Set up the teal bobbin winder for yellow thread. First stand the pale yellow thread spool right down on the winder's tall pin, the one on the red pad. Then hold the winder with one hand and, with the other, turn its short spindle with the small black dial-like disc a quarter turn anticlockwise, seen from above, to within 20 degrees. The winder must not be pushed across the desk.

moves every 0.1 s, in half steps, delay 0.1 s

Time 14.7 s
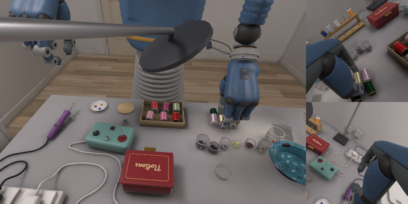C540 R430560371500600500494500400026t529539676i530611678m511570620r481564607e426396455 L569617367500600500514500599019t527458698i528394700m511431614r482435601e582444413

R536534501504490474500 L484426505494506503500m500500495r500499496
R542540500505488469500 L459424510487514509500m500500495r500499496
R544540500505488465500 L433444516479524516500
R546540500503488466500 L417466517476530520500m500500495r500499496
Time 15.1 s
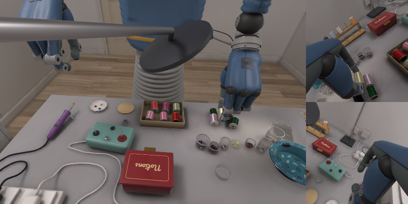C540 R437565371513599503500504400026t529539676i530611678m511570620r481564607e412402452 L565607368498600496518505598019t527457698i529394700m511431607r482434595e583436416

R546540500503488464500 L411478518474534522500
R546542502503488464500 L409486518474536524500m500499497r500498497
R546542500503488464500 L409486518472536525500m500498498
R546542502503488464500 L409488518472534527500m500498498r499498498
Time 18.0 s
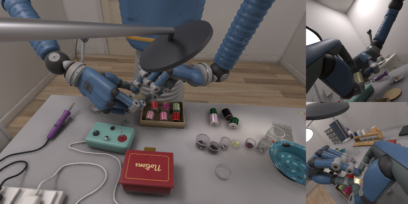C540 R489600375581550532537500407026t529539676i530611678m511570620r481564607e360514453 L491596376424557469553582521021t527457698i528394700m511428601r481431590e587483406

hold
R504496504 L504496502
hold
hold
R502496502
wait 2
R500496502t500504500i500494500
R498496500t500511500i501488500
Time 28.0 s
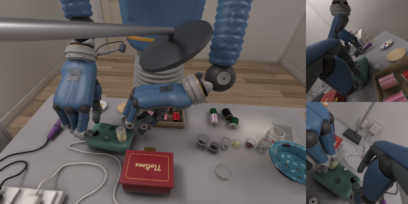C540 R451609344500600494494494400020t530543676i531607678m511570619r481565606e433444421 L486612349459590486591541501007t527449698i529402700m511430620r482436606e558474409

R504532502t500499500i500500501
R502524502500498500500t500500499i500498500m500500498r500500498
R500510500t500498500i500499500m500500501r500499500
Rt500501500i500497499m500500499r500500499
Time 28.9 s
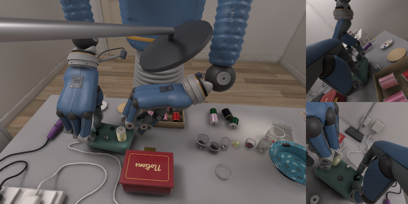C540 R451615344499600494495494400013t529547676i531603678m511570619r481565606e434449420 L486612349459590486591541501007t527449698i529402700m511430620r482436606e558474409

Li500501500
Rt500504500i501495500
Ri500495500
Rt500502500i500495500
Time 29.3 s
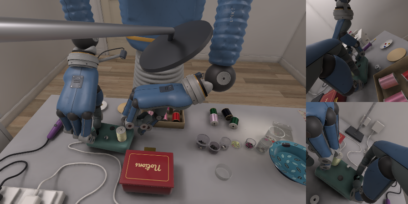C540 R451615344499600494495494400007t530551676i532597678m511570619r481565606e434449420 L486612349459590486591541501007t527449698i529402700m511430620r482436606e558474409

Rt500502500i500495500
Rt500503500i500500499
Rt500504500i500501499
Rt500504500
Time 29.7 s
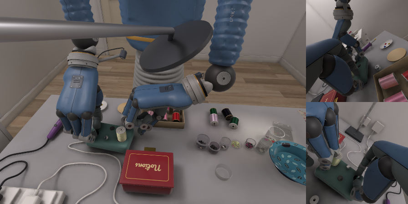C540 R451614344499600494495494400003t530554676i532595679m511570619r481565606e434449420 L486612349459590486591541501007t527449698i529402700m511430620r482436606e558474409

Rt500504500
Rt500504500
Rt500499500
Rt500500499i500497499m500500499r500500499
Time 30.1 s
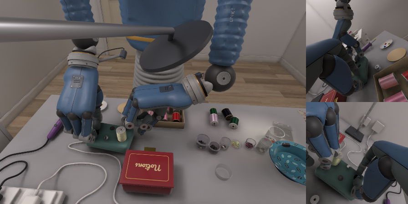C540 R451615344499600494495494400000t530557676i532596678m511570619r481565606e434449420 L486612349459590486591541501007t527449698i529402700m511430620r482436606e558474409

Rt501502498i501495498m500499495r500500495
Rt501505498i501495498
Rm500499495r500500495
Rm500500495r500500495 L502504504
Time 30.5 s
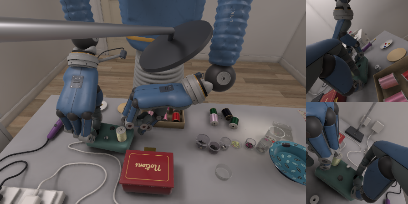C540 R451614344499600494495494400000t530556676i532595678m511569615r481565602e434449420 L486612349459590486591541501007t527449698i529402700m511430620r482436606e558474409

Rm500500495
Rm500500495r500501496
Rm500500495r500501496
hold
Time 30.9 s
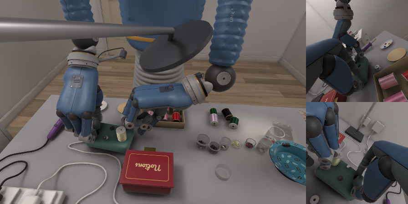C540 R451614344499600494495494400000t530557676i532595678m511569609r481565596e434449420 L486612349459590486591541501007t527449698i529402700m511430620r482436606e558474409

Rm500500495r500501496
hold
Rm500501497r500502497
Rm500502498r500502498
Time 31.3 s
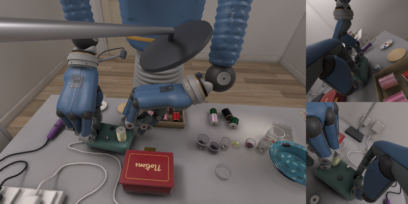C540 R451614344499600494495494400000t530557676i532595678m511569603r481567592e434449420 L486612349459590486591541501007t527449698i529402700m511430620r482436606e558474409

hold
R502498502500498500500
R502498502500484500500
R500498502500470500500 Li500500501
R500498500500456500500
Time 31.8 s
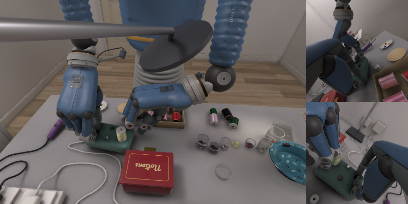C540 R451614344499600494499494400001t529557676i532595678m511571602r481568590e433449420 L486612349459590486591541501007t527449698i529402700m511430620r482436606e558474409

R500498500500452500500
R500498500500450498500
R502498500500450498500 Li500500499
R502498500500450498500
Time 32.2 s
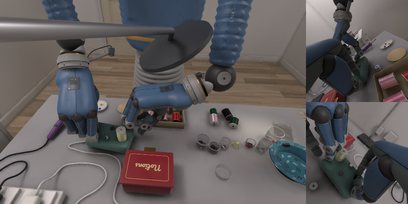C540 R451614343500600495526495404001t529557676i532595678m511571602r481568590e417451421 L486612349459590486591541501007t527449698i529402701m511430620r482436606e558474409

R502498502500450498500
R502498502500450496500
R502498502500450496500
R502498500500452496500
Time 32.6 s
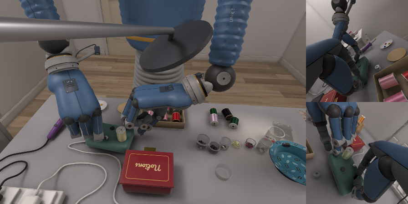C540 R451614343501600496553496415001t528556676i532595678m511571602r481568590e398458424 L486612349459590485591541501007t527449698i529402700m511430620r482436606e558474409

R502498500498452496500
R502498500498452496500
R502498500498452496500
R500498500498452496500
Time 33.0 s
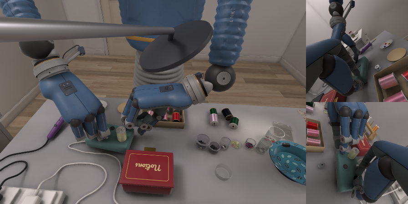C540 R451614343502600497577496437001t529556676i532595678m511571602r481568590e377479433 L486612349459590485591541501007t527449698i529402700m511430620r482436606e558474409

R502498502499452494500
R502498502499452494500
R502498502500452496500
R504498502500452496500
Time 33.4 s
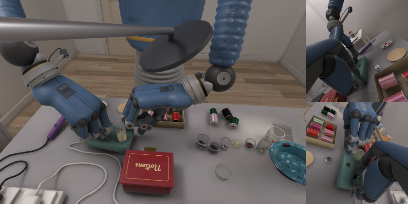C540 R451614342504600497591495458001t530557676i532595678m511571602r481568590e374491435 L486612349459590485591541501007t527449698i529402700m511430620r482436606e558474409

R504498502500452498500
R506498501500452498500
R506498501500454500500
R506498501500466500500
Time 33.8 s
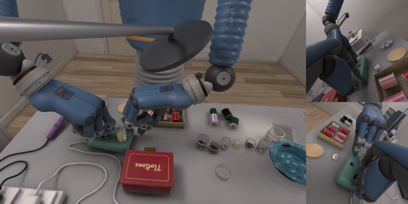C540 R452614342506600498599494485001t530557676i532596678m511571602r481568590e380500433 L486612349459590486591541501007t527449698i529402700m511430620r482436606e558474409

hold
hold
hold
hold
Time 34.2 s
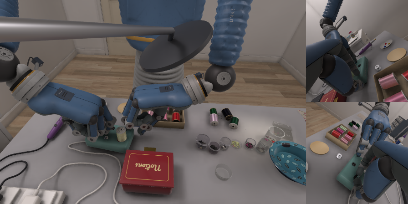C540 R452614342507600499600493497001t530557676i532596678m511571602r481568590e386503430 L486612349459590486591541501007t527449698i529402700m511430620r482436606e558474409

R504496504t500502499i500497499
Rt500501500i500500501 Li500500501
R504494502t500498500i500502500
R502490502t500497500i500504500 L502500504
R502470504t500495500i499505500 L502478504
R495446506t500490501i499509500m500499506r500498505 L510452503
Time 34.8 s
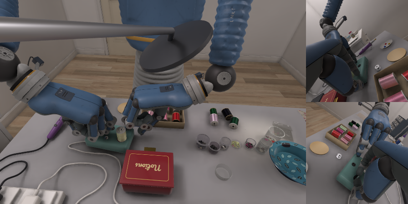C540 R452614342506600499600494496003t530555676i532597678m511571602r481568590e386502430 L486612349459590486591541501007t527449698i529402701m511430620r482436606e558474409

R477422516t500486501i498511500m500498511r500498508 L536430503
R456408528m500498512r500498508 L571420504i500500499
R439406537t500493500m500501510r500499509 L599426505
R435412538m500501507r500499508 L607436505e556460497
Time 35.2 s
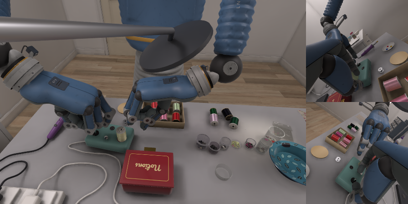C540 R449605344506600499600494496021t529542677i531609679m511569612r481566598e379495432 L490603349460591485591540502007t527449698i529402701m511430620r482436606e560464410

R450438528t500500499r500499506 L580456501
R473466516m500500503r500499503 L544476500
hold
Rr500500501 L504498500
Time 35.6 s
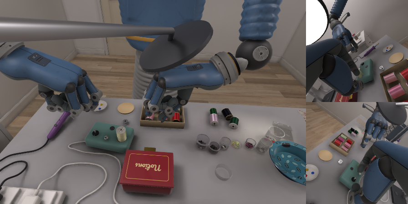C540 R440593349506600498600493496024t529540676i530610679m511570619r482564606e369487438 L504595349460590485591541502007t527449698i529402700m511430620r482436606e568457410

hold
hold
hold
hold
